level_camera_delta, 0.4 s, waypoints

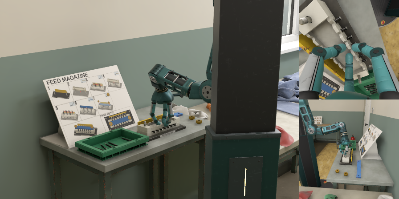R 55 656 2000, 2 100 -3, -27 -2 -96, 16, tips 0 -17 152, 14 8 153, -14 8 152. Base. Camera 707, 0 27 96, 100 0 0

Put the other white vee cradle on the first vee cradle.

R500483500500500500484t500505499i493496496m506496497 B500500500
